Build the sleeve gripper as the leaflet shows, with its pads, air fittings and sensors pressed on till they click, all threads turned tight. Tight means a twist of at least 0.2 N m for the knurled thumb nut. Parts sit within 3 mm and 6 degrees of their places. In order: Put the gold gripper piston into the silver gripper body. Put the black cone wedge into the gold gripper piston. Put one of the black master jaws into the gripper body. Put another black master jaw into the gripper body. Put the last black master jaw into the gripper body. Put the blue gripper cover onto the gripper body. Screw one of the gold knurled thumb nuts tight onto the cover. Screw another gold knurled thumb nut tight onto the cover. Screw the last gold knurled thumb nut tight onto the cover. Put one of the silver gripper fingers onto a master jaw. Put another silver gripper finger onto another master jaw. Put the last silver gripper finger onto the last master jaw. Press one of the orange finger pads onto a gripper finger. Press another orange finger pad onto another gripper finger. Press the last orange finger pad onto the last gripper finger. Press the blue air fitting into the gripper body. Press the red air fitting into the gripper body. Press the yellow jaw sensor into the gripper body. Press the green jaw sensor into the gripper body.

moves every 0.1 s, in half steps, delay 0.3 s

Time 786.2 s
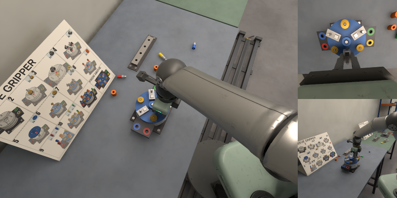C567 R514645300500600500544500590021e562543237

R500518500
hold
R500502500
hold
hold
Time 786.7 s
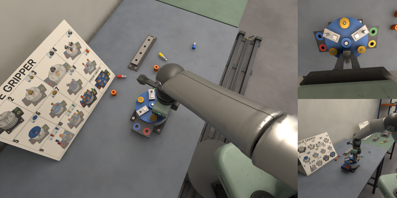C567 R514650300500600500544500590021e560544237

R500500500500500498510
R500500500500500500507
hold
hold
hold
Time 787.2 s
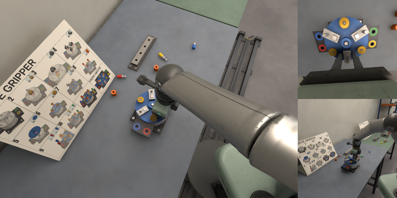C567 R514650300500600500544500590031e559545237

hold
R500468500
R501436506500498500503
R505424536500490500500
R506430571500480498503
R509458598498472498500
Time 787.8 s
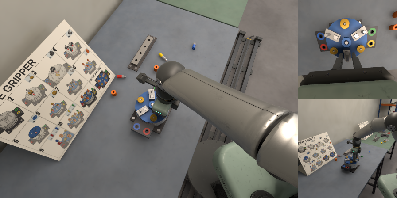C567 R514645300500600500543500590029e561543237

R510488612500468500503
R511512618500468500500e460520578
R512528615500466500500e457530581
R511546608500466500500e459536584
R511562600502468502500e461540582
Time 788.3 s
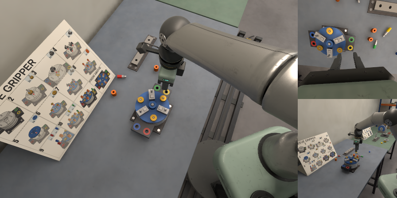C567 R516634324500600500521500598037e562540250

R508580581502470502500
R506590560502472500500
R503578535502480500500
R499556514500488500500
R500528502
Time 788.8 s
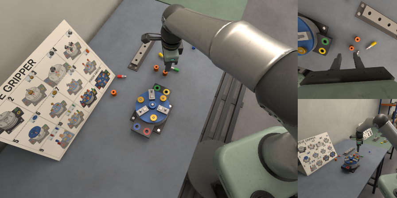C567 R519650350500600500491500600037e550550273

hold
hold
hold
R500522500
R500542500
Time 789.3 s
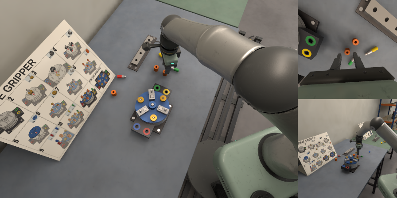C567 R520660354501600500483500598037e547557280

R500548500
R500538500
R500522500
hold
hold
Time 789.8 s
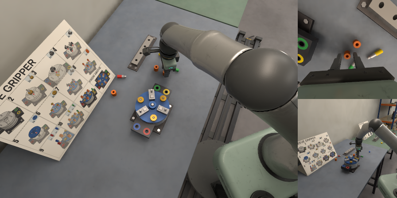C567 R520669354501600500483500598037e545560282

R500500500500500500463
hold
hold
hold
hold
hold
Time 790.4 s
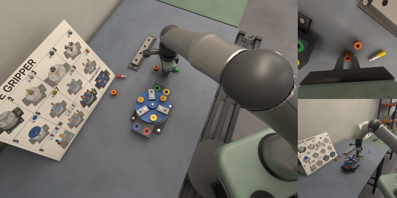C567 R520670354500600500483500598021e544561283

R500474500500494500500
R500444498500482500500
R496414487500458502500
R489394473500432500500e547440471
R478390455500416500500e551440461
R470400437500410498500
R465420420498408498500
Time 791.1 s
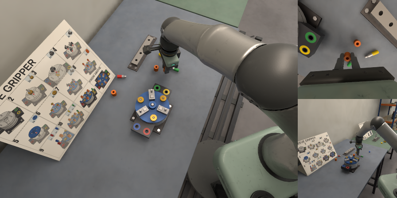C567 R519659353500600500466500594021e549554281

R458440406498408498500
R451468396500412500500
R453496397500422500500
R469522431498448500500
R486538469498474500500
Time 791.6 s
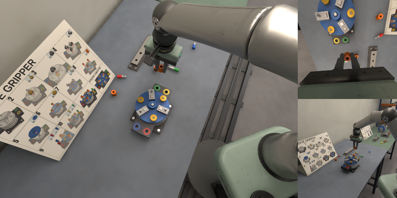C567 R511634334501600500407500536021e563539270

R496528491500490500500
hold
hold
hold
R500504500498500500500
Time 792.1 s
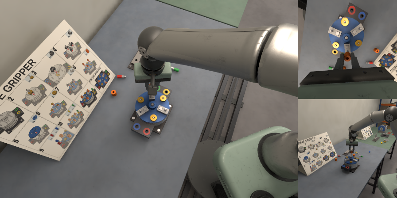C567 R503639318501600500400501493021e564538266

R498510500
R498512502
R500510502
R500514500
R500520500
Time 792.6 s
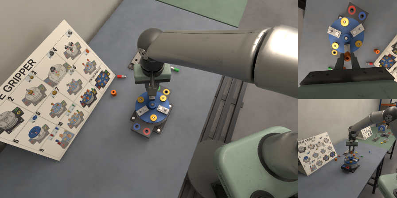C567 R503640318501600500400501493021e563538266

R500522500
R500518500
R500510500
hold
hold
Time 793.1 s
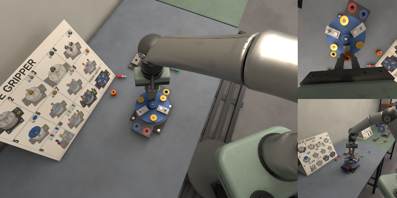C567 R503645318501600500400501493021e561540267

R500512500
R500520500
R500526500
R500530500
R500530500
R500522500
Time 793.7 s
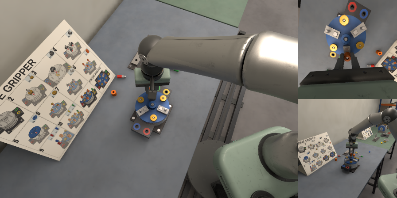C567 R503645318500600500400500493021e561540267

R500510498e493504495
R500500498e497500493
R500498498e500500498
R500498500
hold
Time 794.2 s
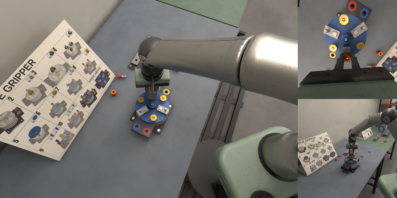C567 R503647318500600500400500493021e560541267

hold
R500500500500500502510
R500500500500500500508
R500500500500500500500
hold
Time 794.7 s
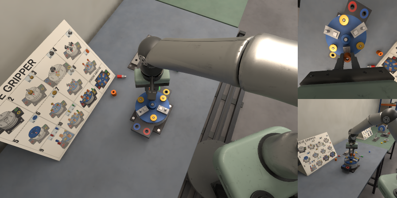C567 R503646318501600500400501493021e560541267

hold
hold
hold
hold
hold
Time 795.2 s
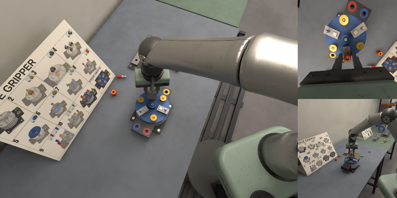C567 R503646318500600500400500493029e561541267

R500478500
R494458501500496500504
R460454508500482500500
R423464517500466500503
R400490523500454500500
R393514523500446500500
R394538521500444500500
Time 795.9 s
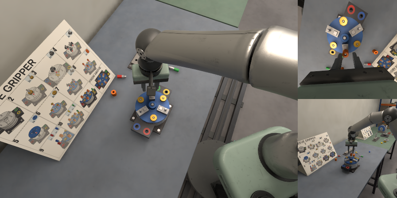C567 R499639319500600500401500487033e561540267

R400556521500444502500e431590539
R417572518500448502500
R436584514502454502503
R462574509502466502500
R483552503500480502500
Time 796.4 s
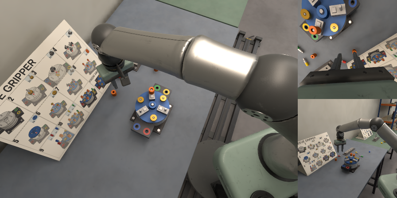C567 R471644325501600500419500441036e544560278

R496528501500490502500
hold
hold
hold
hold
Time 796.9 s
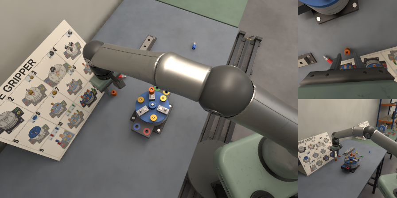C567 R462660327500600500438500421039e536574284

hold
R500522500
R500542500
R500548500
R500538500
R500522500
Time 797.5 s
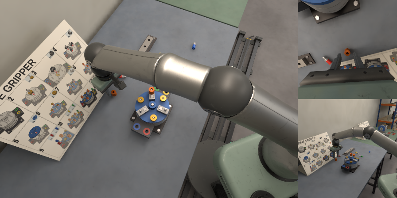C567 R462664327500600500438500421039e536574284

hold
hold
R498500498500500500462
hold
R500500500
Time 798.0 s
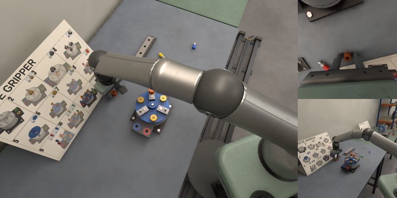C567 R462670327500600500438500421039e534578285

hold
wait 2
R500478500
R502452498
R511422494500496500500
R523404488500494498500
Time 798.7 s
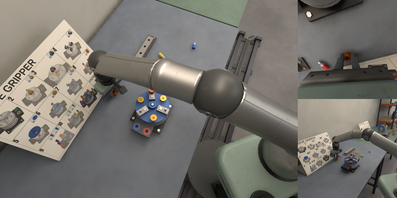C567 R462670327500600500438500421021e534578285

R541400478500492498500
R559408469500492500500
R575422462498490500500e565408460
R586436458498490498500
R593450453500490498500
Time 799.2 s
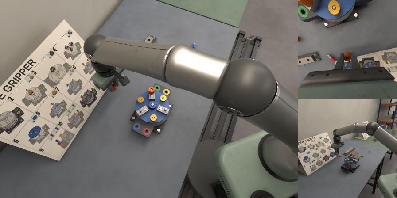C567 R467649325500600500442500419021e542563281

R600460451500490498500
R602476449498492498500
R602490447498492498500
R602508449500492498500
R591524453500492498500
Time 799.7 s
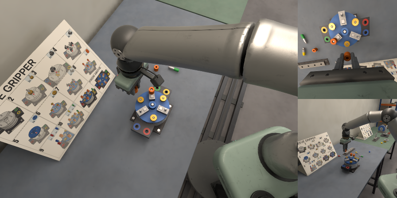C567 R491632312499600500450500414021e563539270

R557536471
R525538489498498500500
R507526497
hold
hold
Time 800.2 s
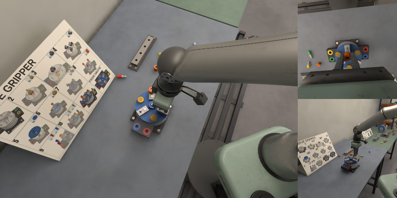C567 R515635300500600500455500410021e582528265

hold
hold
R500504498
R500508498
R500510498
R500512500
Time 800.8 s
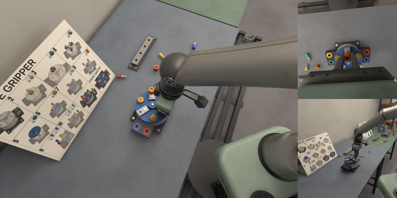C567 R516639299500600499456499410021e581528265

R500516500
R500518500
R500520500
R500520500
R500512500
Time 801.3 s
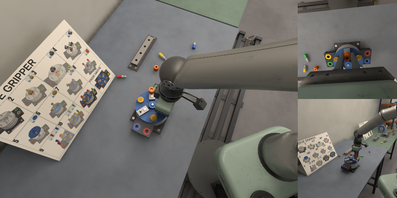C567 R516642299500600499456499410021e580529266

hold
hold
R500512500
R500518500
R500526500
R500530500
